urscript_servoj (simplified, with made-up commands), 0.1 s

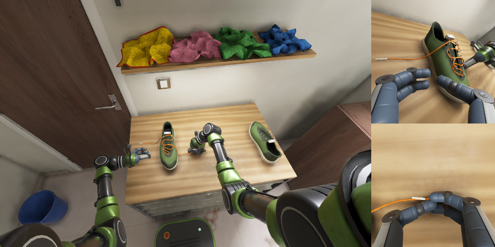R joints -1 12 73 40 -87 86, 536 -146 884, 0 0 -100, 3 -100 0, 0, tips 0 -3 128, 12 2 130, -12 1 130. L joints 18 4 75 81 -102 27, 541 142 973, 55 -67 -50, -52 -74 41, 10, tips 0 14 130, 12 -13 130, -12 -13 131. Torso joints 790. Base. Camera 107 -11 1787, 59 -9 -80, -15 -99 0
right: servoj([-0.0106, 0.2143, 1.2772, 0.6952, -1.5189, 1.5007])
right: rq_move(255)
right: set_thumb([0.000, -0.003, 0.128])
right: set_index([0.012, 0.002, 0.130])
right: set_middle([-0.012, 0.001, 0.130])
left: servoj([0.3195, 0.0701, 1.3029, 1.4096, -1.7733, 0.4671])
left: rq_move(234)
left: set_thumb([0.000, 0.014, 0.130])
left: set_index([0.012, -0.013, 0.130])
left: set_middle([-0.012, -0.013, 0.131])
set_torso([0.790])
set_base([0.000, 0.000, 0.0000])

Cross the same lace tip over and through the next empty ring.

right: servoj([-0.0076, 0.2127, 1.2737, 0.6949, -1.5158, 1.4950])
right: set_thumb([0.000, 0.007, 0.120])
right: set_index([0.012, -0.007, 0.125])
right: set_middle([-0.012, -0.006, 0.125])
left: servoj([0.3196, 0.0706, 1.3021, 1.4097, -1.7734, 0.4669])
left: set_middle([-0.012, -0.013, 0.130])
